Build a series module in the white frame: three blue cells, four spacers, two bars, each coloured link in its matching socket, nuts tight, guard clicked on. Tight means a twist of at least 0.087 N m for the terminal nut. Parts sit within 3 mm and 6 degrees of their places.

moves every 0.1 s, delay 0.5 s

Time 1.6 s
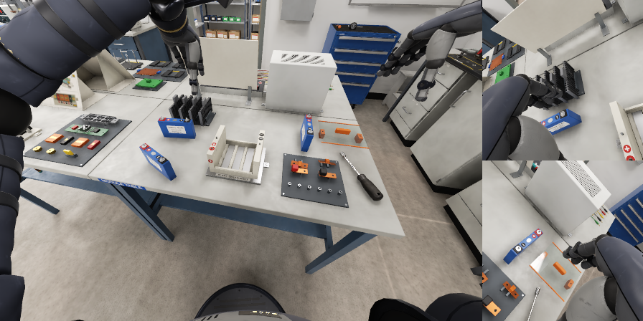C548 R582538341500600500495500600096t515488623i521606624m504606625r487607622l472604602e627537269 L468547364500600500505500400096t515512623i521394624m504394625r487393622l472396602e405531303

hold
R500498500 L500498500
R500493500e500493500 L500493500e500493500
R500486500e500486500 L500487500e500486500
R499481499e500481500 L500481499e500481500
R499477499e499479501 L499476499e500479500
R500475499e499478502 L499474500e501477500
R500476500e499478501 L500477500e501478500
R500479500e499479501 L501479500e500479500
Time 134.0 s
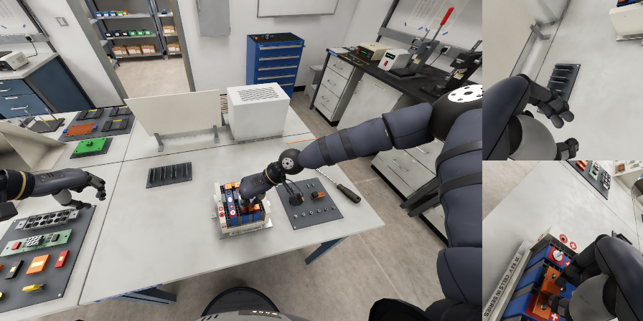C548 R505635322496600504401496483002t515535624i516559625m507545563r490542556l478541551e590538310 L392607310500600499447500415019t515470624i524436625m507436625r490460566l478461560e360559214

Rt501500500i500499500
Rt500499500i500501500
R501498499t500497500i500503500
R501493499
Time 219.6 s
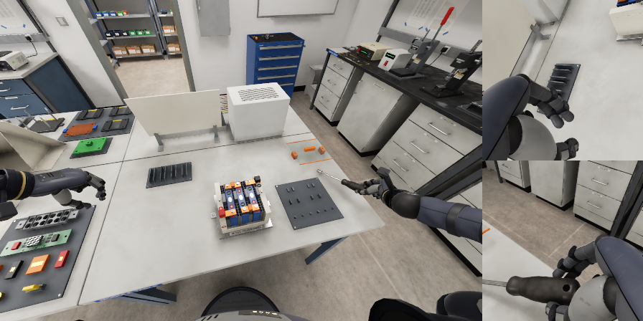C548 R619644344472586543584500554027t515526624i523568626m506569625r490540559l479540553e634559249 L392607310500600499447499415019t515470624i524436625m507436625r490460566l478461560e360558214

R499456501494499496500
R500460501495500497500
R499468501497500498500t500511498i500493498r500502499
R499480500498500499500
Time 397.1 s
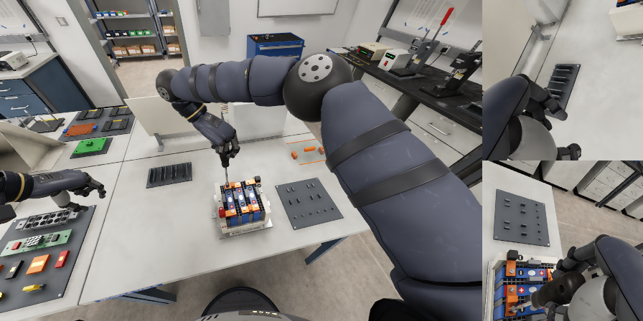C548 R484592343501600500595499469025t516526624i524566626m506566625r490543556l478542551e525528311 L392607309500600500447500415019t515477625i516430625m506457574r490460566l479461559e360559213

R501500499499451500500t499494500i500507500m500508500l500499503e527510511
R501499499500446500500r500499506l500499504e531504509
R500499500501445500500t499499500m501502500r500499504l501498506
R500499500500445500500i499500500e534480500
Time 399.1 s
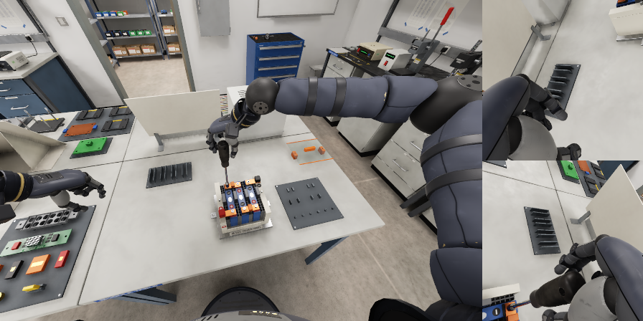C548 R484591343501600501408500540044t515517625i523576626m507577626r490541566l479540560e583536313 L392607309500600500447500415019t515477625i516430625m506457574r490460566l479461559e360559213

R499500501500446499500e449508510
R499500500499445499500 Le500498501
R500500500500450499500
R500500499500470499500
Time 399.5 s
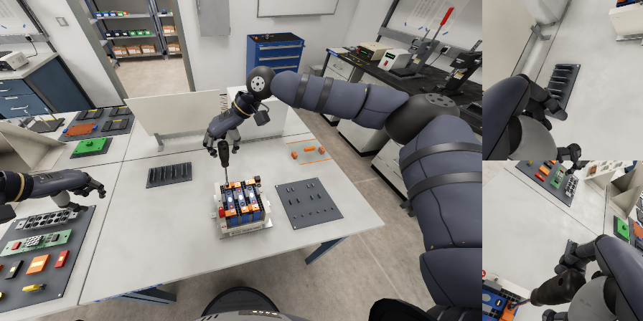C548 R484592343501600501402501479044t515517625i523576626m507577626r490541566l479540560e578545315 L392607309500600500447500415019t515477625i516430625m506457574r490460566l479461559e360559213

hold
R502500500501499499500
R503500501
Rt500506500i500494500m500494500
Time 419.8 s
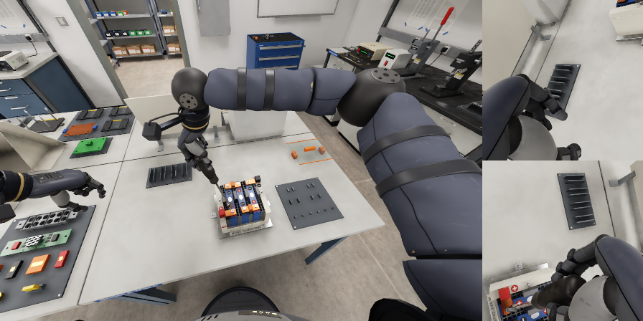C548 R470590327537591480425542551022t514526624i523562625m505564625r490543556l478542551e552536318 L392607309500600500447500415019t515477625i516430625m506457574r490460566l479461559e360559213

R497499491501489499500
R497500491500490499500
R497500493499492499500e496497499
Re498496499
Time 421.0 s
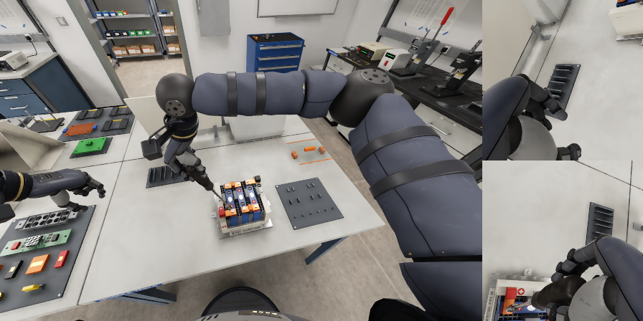C548 R467590319543590494413543523022t514526624i523562625m505564625r490543556l478542551e548536318 L392607309500600500447500415019t515477625i516430625m506457574r490460566l479461559e360559213

R502503500
R501502500500500498500
R500502499499500496500
R500502500499500495500
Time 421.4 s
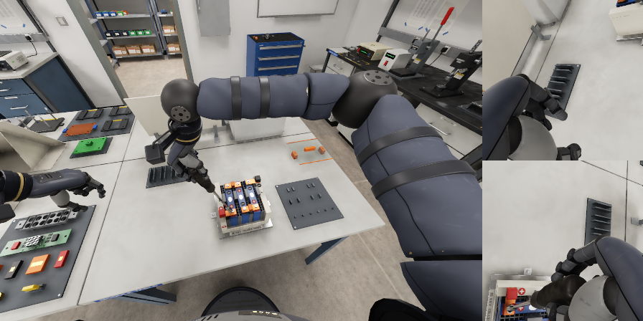C548 R468593319542591494413542527022t514526624i524562625m507565625r490543556l478542551e549537318 L392607309500600500447500415019t515477625i516430625m506457574r490460566l479461559e360559213

R501502500499500494500
R506500499500500497500
R514497498501500504500t503525492
R524495497502500512500
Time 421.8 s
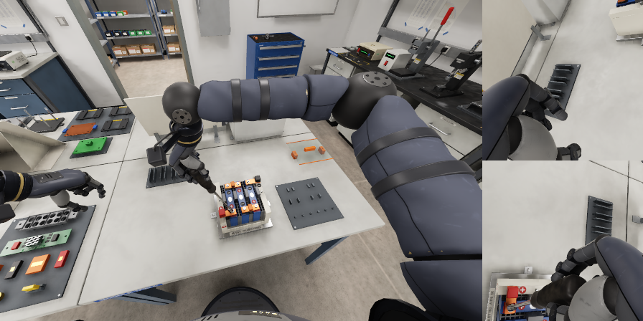C548 R469594319543590493414543527022t514526624i524562625m507565625r490543556l478542551e550537319 L392607309500600500447500415019t515477625i516430625m506457574r490460566l479461559e360559213

R533493495502500518500
R538494494503500521500
R538497494503500522500
R531501494502500518500
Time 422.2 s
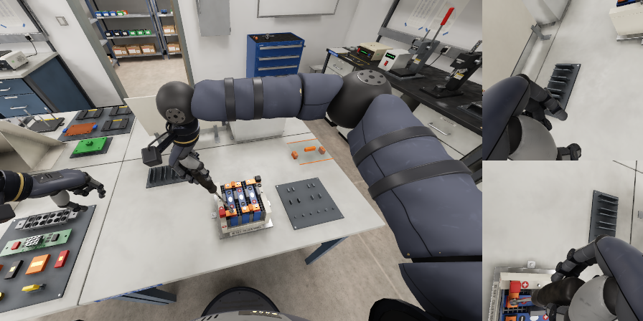C548 R470593319547588493416547527022t514525624i523562625m507564625r490543556l478542551e547536318 L392607309500600500447500415019t515477625i516430625m506457574r490460566l479461559e361559213

R521504496501500513500e543516484
R511506498501500508500e527509488
R504507499e511506495 Le500501500
R501507500e503504499
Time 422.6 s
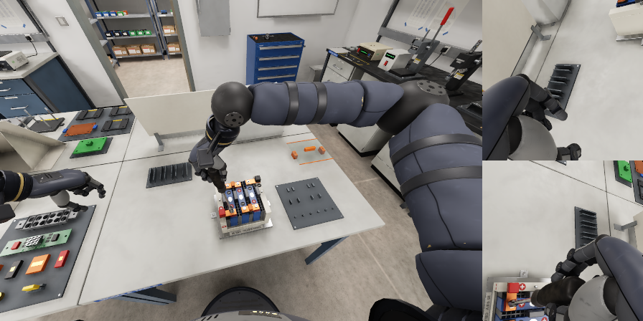C548 R481590317520598498406520529022t515525624i524562625m507564625r490543556l478542551e571540317 L392607309500600500447500415019t515477625i516430625m506457574r490460566l479461559e360559213

Le500497500
hold
hold
R502507500
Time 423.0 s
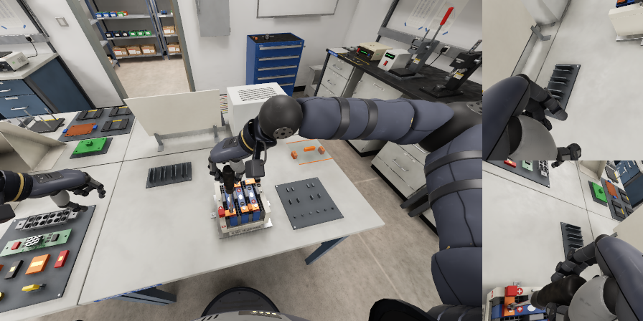C548 R488589316501600502404501529022t515526624i524562625m507564625r490543556l478542551e591545311 L392606309500600500447500415019t515477625i516430625m506457574r490460566l479461559e360558213

R501505500
R501500501
R499496505497505499500
R496491511494515497500
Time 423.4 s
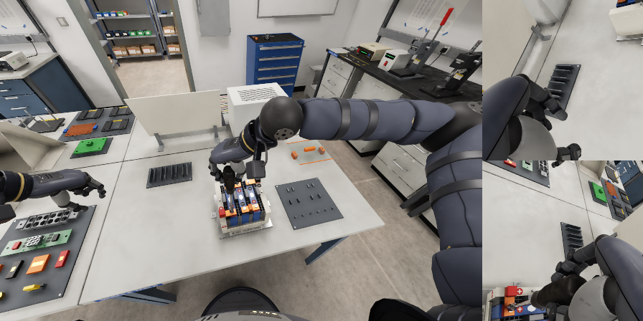C548 R488590316502600501404501529022t515526624i524562625m507564625r490543556l478542551e591546310 L392607309500600500447500415019t515477625i516430625m506457574r490460566l479461559e360559213

R492490517492523494500t502523493
R490494522491529492500
R490499522492528491500
R492502518493523492500
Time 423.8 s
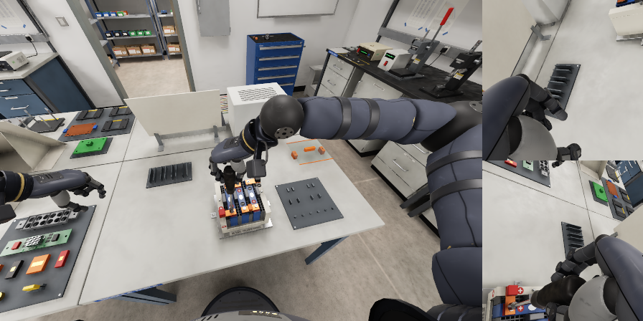C548 R489589316502600500405502530022t515526624i524562625m507564625r490543556l478542551e591545310 L392607309500600500447500415019t515477625i516430625m506457574r490460566l479461559e360559213

R493505518494523491500
R493508523493529487500
R492510523493529486500
R491510519495524488500
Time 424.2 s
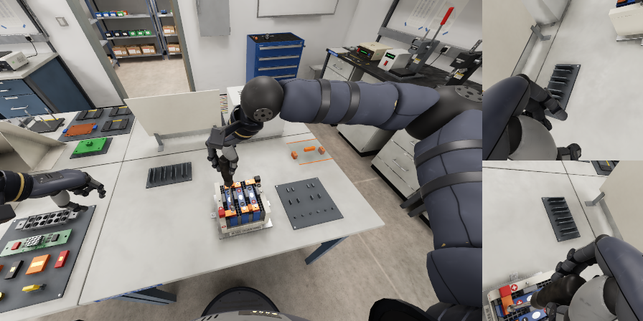C548 R486586324509598485422516561022t515526624i524562625m507565625r490543556l478542551e583540313 L392607309500600500447500415019t515477625i516430625m506457574r490460566l479461559e360559213

R494508512497515491500
R499503505499506496500
hold
hold
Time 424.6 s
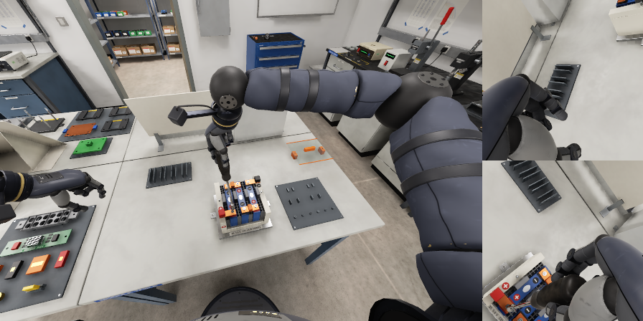C548 R482589332516594469456535583022t515526624i524562625m507565625r490543556l478542551e569537317 L392607309500600500447500415019t515477625i516430625m506457574r490460566l479461559e360559213

R501500499
hold
R498500500
R498500500
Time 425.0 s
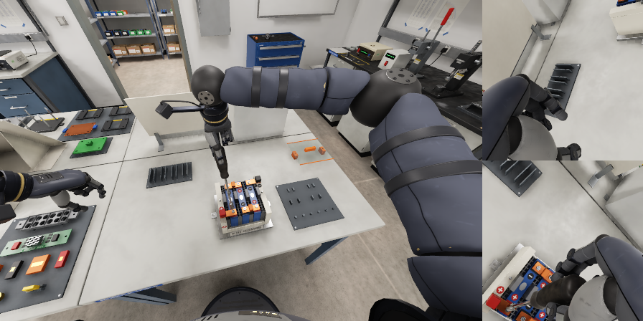C548 R481592336519590462477542588022t515526624i524562625m507565625r490543556l478542551e558536318 L392607309500600500447500415019t515477625i516430625m506457574r490460566l479461559e361559213

R499500500
hold
hold
hold
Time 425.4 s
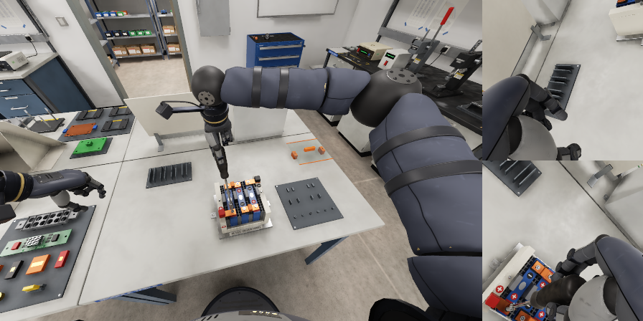C548 R481592336519591462476542588022t515526624i524562625m507565625r490543556l478542551e558536318 L392607309500600500447500415019t515477625i516430625m506457574r490460566l479461559e360559213

R502500501500504499500e500496499
R505501501500507499500e501495499
R505502500500505499500
R503504498
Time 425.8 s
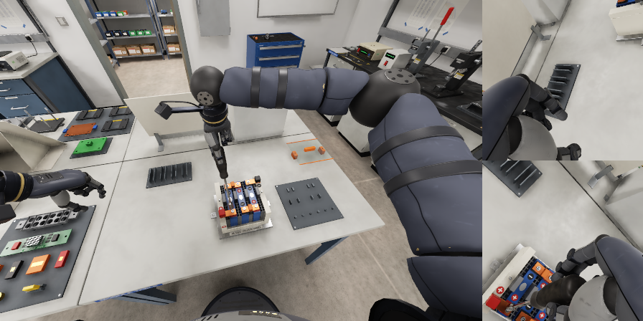C548 R480592336519591462476542588022t515526624i524562625m507565625r490543556l478542551e557536318 L392607309500600500447500415019t515477625i516430625m506457574r490460566l479461559e360559213

R501504498m499488495
R500502499499500500500
R500501500498501500500
R500501500496500499500
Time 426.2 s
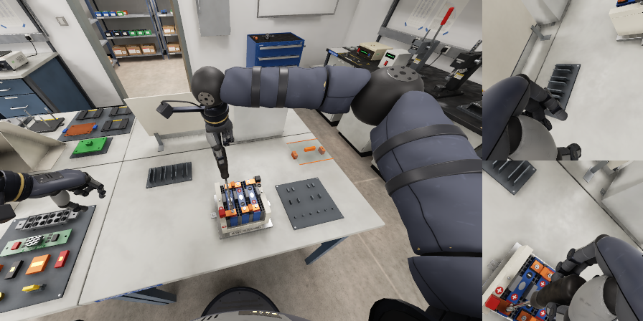C548 R482592336517590461482542589022t515526624i524562625m507565625r490543556l478542551e558535318 L392607309500600500447500415019t515477625i516430625m506457574r490460566l479461559e360559213

R500500500495500498500
R500499499495500498500
R503497492500500500500
R506495484508500503500
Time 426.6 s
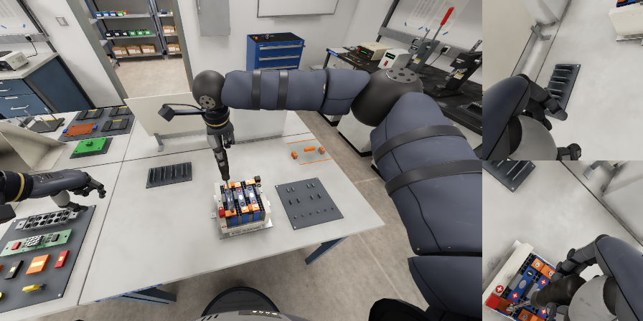C548 R482594336517590460483542589022t515526624i524562625m507565625r490543556l478542551e558535318 L392607309500600500447500415019t515477625i516430625m506457574r490460566l479461559e360559213

R510492475515500505500
R512491468519500507500
R512493466520500507500
R511496468519500507500e514485493
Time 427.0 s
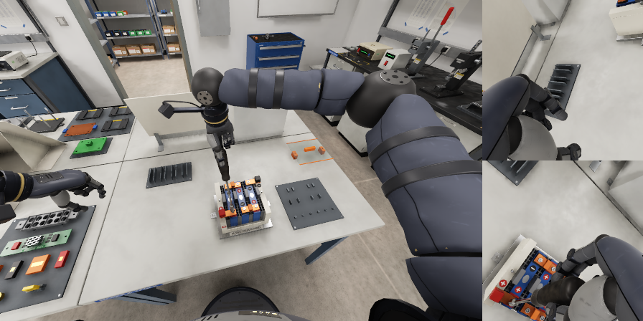C548 R482594335519587455484548586022t515526624i524562625m507564625r490543556l478542551e556536318 L392607309500600500447500415019t515477625i516430625m506457574r490460566l479461559e360559213

R508499477514500505500
R505501486509500503500
R502501493505500502500
R500502498501500500500
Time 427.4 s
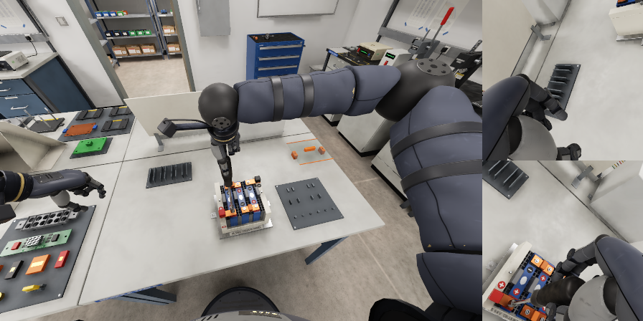C548 R486591325511597478481524595022t515526624i524562625m507564625r490543556l478542551e565532316 L392607309500600500447500415019t515477625i516430625m506457574r490460566l479461559e360559213

hold
hold
hold
hold
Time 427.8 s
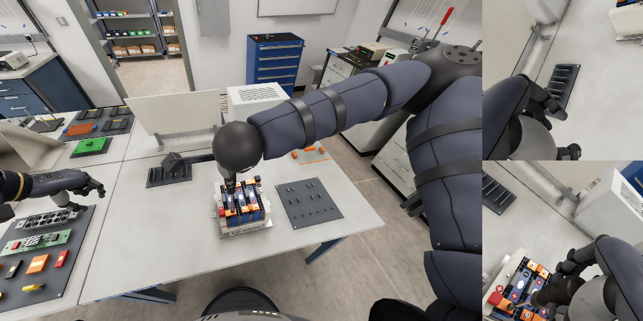C548 R489590317504600498480502598022t515526624i524562625m507564625r490543556l478542551e569527314 L392607309500600500447500415019t515477625i516430625m506457574r490460566l479461559e360559213

R501499500
R502498500
R502499500501500500500
hold
hold
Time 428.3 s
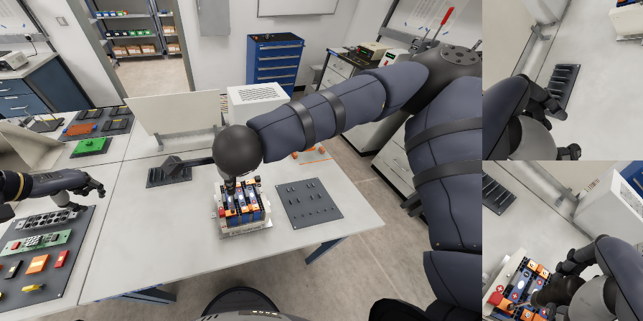C548 R489591317504600498480503598022t515526624i524562625m507564625r490543556l478542551e569527315 L392607309500600500447500415019t515477625i516430625m506457574r490460566l479461559e360559213

hold
R501500500499524500500
R501500501499548500500e457495505
R500500501500556499500e448476496
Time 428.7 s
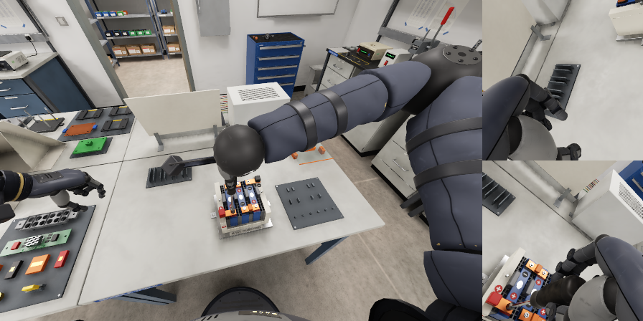C548 R489591317504600499480502598022t515526624i524562625m507564625r490543556l478542551e569527314 L392607309500600500447500415019t515477625i516430625m506457574r490460566l479461559e360559213

R500500501500557499500e452468489
R501499500500557499500e458470485
R503499499500556499500
R503499500500549499500
R503500500499541499500e485496496
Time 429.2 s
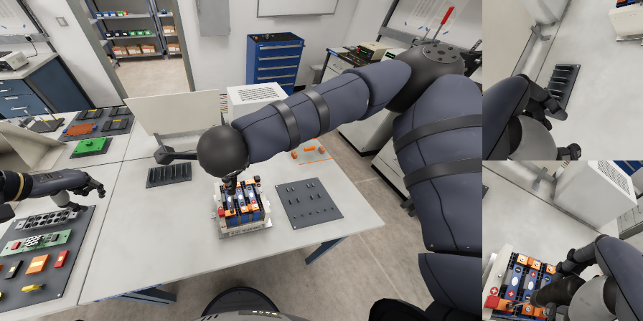C548 R489591317503600497515503599022t515526624i524562625m507564625r490543556l478542551e560526316 L392606309500600500447500415019t515477625i516430625m506457574r490460566l479461559e359559213

R502500500499536500500e476466477
R500499500500522500500e480466476
hold
R500499499500501500500
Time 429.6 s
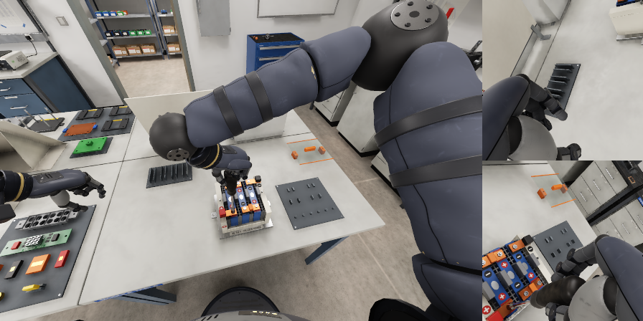C548 R490591317500600496585502553022t515526624i524562625m507564625r490543556l478542551e543516312 L392607309500600500447500415019t515477625i516430625m506457574r490460566l479461559e361559213

R502500501
hold
hold
hold
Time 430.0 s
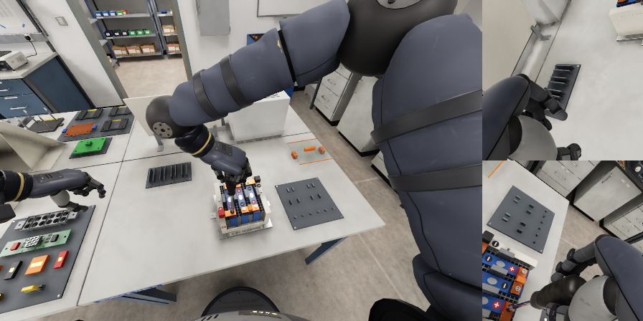C548 R490591317498600496600502505022t514526624i524562625m507564625r490543556l478542551e534508305 L392607309500600500447500415019t515477625i516430625m506457574r490460566l479461559e360559213

R499500498
R500500498
hold
hold
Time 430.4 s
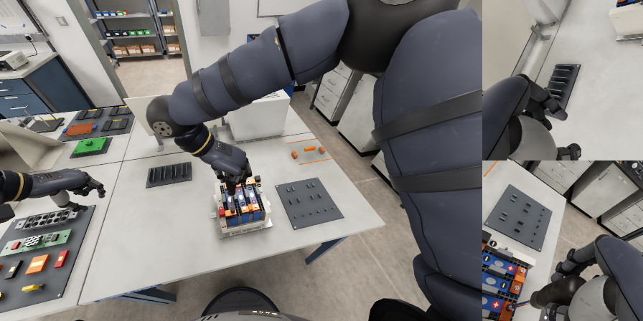C548 R490591317498600496600502503022t514526624i524562625m507564625r490543556l478542551e534507304 L392607309500600500447500415019t515477625i516430625m506457574r490460566l479461559e360559213

hold
hold
R499500499500498500500t501512497i499495498m499494497
R500500499500497500500t499500500i500499500m500499500
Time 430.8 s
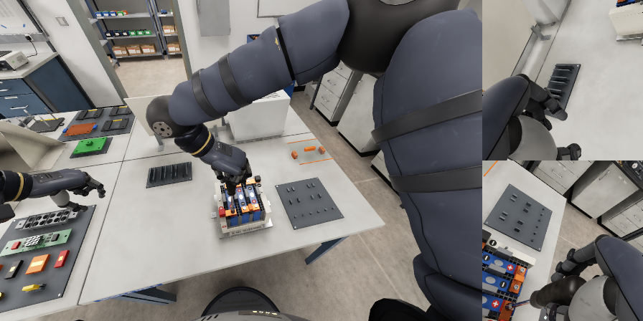C548 R490591317499600496600502504022t514526624i524562625m507564625r490543556l478542551e534507305 L392607309500600500447500415019t515477625i516430625m506457574r490460566l479461559e360559213

R500500500500497500500t500499500i500502500m500501500e503504504
R501500500500494500500t500498500i500503500m500503500e505508507
R501501500499475500500t500497500i500504500m500504500e516520516
R500500500500455500500t500493500i500509500m500508500r500499502l500499501e524524518
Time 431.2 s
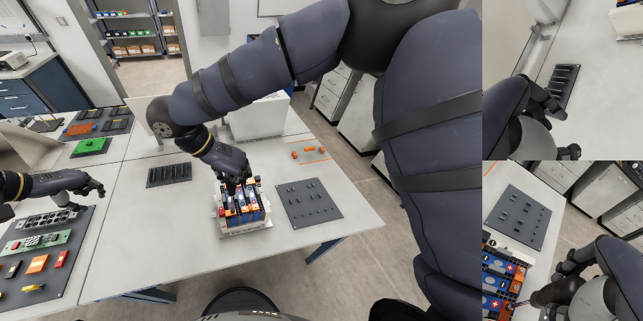C548 R490591317498600496600502504022t514526624i524562625m507564625r490543556l478542551e534507305 L392607309500600500447500415019t515477625i516430625m506457574r490460566l479461559e360559213

R500500500501447501500t501493500i500511500m500509500r500500504l500500503
R500499499501445501500t501496500r500499504l500499503e525493499
R500499498501445501500t501499500r501497504l501498506
R500499498501445501500r500497504e541503502
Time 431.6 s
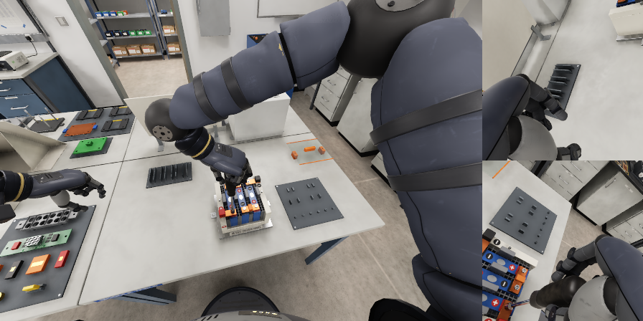C548 R490591316499600495599501515028t514523625i524565625m507567625r490543556l478542551e535509306 L392607309500600500447500415019t515477625i516430625m506457574r490460566l479461559e360559213

R500500499501445501500r500499505
R501501501500445501500l500500502e554509498
R501500501500444501500r500500502
R501500499500445501500r500500501e556516492
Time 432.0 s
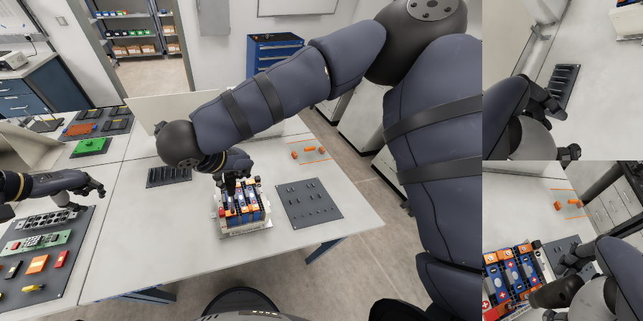C548 R490591316502600496557502582044t515517625i524576625m507576625r490542560l478541554e546513310 L392607309500600500447500415019t515477625i516430625m506457574r490460566l479461559e360559213

R501500499500451501500
R500500500499457502500l501500500
R499500501499460502500
R499500501499463501500
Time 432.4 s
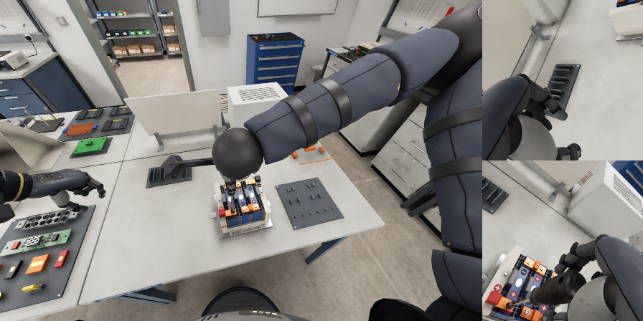C548 R490591316503600499476502597045t515517625i524576625m507577625r490540565l478539559e566515310 L392607309500600500447500415019t515477625i516430625m506457574r490460566l479461559e360559213

R500500501499465501500
R500500501499465501500e507528505
R500500501499462501500e503548511
R500500501500460500500e495559514
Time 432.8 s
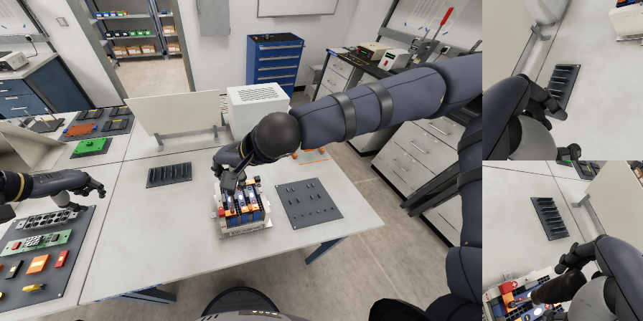C548 R490591316502600501417501556045t515517625i524576625m507577625r490540566l479539559e586522307 L392607309500600500447500415019t515477625i516430625m506457574r490460566l479461559e360559213

R501501501500456500500e482554515
R500501500499450500500
R499500500499446500500
R498500499500444500500
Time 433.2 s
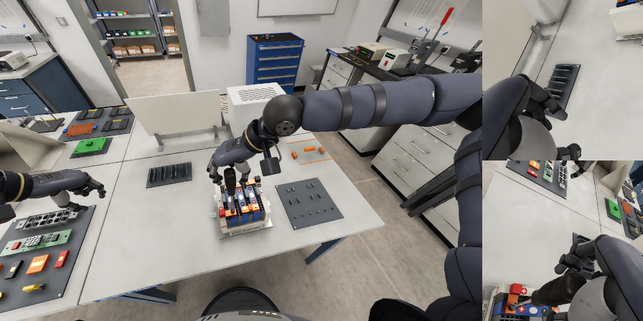C548 R490591316501600501400501505045t515517625i524576625m507577625r490540566l479539559e592531307 L392607309500600500447500415019t515477625i516430625m506457574r490460566l479461559e360559213

R498500499500454499500e457502512
R499500500500477499500
R501500500500494499500
hold
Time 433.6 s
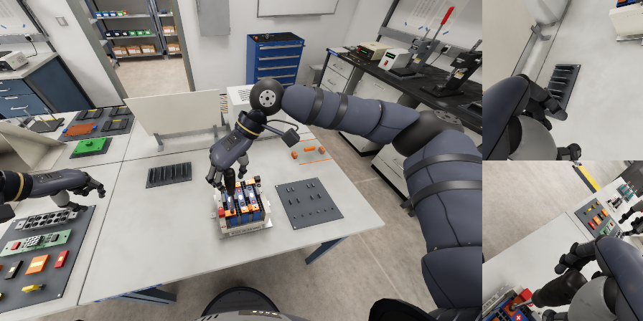C548 R490591316500600500421500439045t515517625i524576625m507577625r490540566l479539559e585552313 L392607309500600500447500415019t515477625i516430625m506457574r490460566l479461559e360559213

hold
hold
hold
R498500502
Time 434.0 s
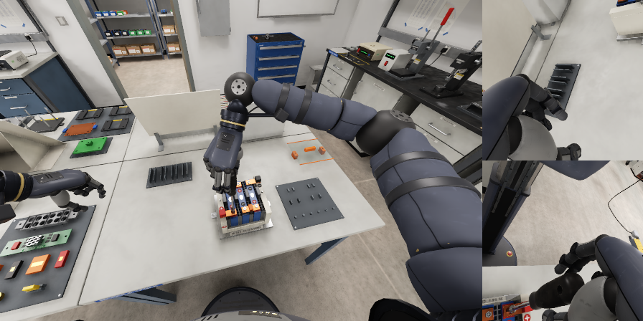C548 R490591316500600499462499408045t515517625i524576625m507577625r490540566l479539559e570554318 L393607309500600500447500415019t515477625i516430625m506457574r490460566l479461559e361559213

hold
hold
hold
hold
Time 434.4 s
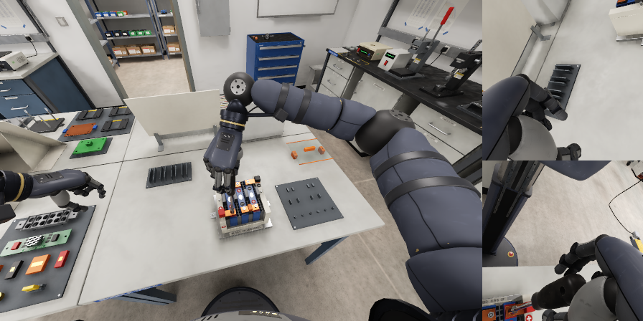C548 R490591316500600499462499408045t515517625i524576625m507577625r490540566l479539559e569554318 L392607309500600500447500415019t515477625i516430625m506457574r490460566l479461559e360559213

Rt500504500i500497500m499496500
Rt500505500i500495500m499495500
Rt500505500m500495500
Rt500505500i500495500m500495500
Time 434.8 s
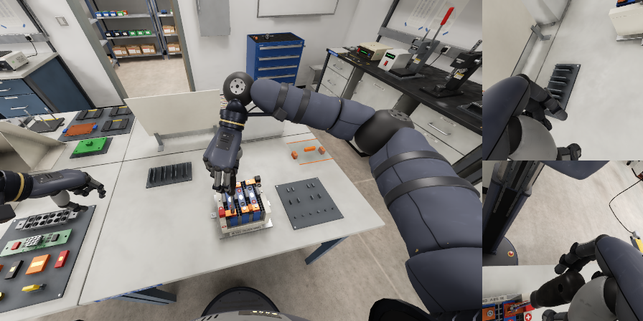C548 R489591316500600499462499408045t515517625i524576625m507577625r490540566l479539559e569554318 L392607309500600500447500415019t515477625i516430625m506457574r490460566l479461559e360559213

Rt500505500i500495500m500495500
Rt500505500i500495500m500495500
Rt500502500i500495500m500495500
Rt500503499i500499499m500499499
